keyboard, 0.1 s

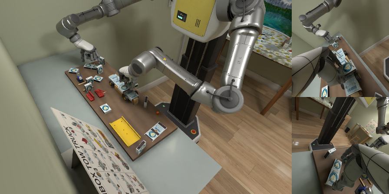R -301 617 920, 1 100 -1, 98 -1 -21, 59, tips 10 0 134, 16 103 136, 7 47 80, -11 44 71. L -48 581 665, -2 100 2, 66 3 -75, 19, tips 15 -26 134, 17 -74 135, 7 -49 68, -11 -46 60. Base. Camera 1535, 5 70 71, 100 -7 0

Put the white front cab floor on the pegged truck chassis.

L> x15
